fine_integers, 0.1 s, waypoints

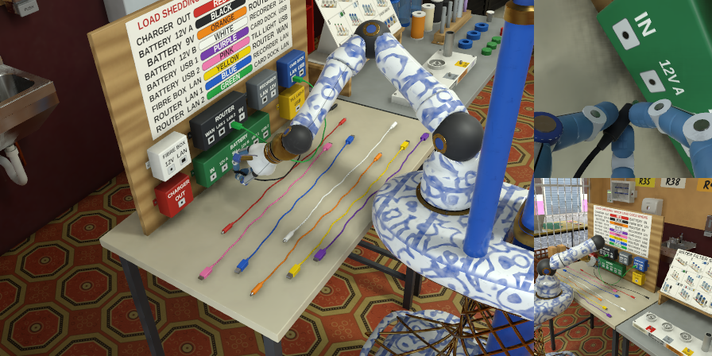R 588 174 71, 76 5 -64, 35 -87 35, 9, tips 0 -13 146, 11 8 145, -9 5 145. Base. Camera -273 1089 975, 52 -61 -60, -80 -60 -8
58795,17433,7119,26044,7215,12316,860,0,-1285,14604,1120,764,14527,-913,521,14537,0,0,0

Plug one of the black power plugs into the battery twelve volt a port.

59271,17392,7108,26032,7078,12290,0,0,16,13904,-180,-136,13727,187,-779,13637,43,-45,1
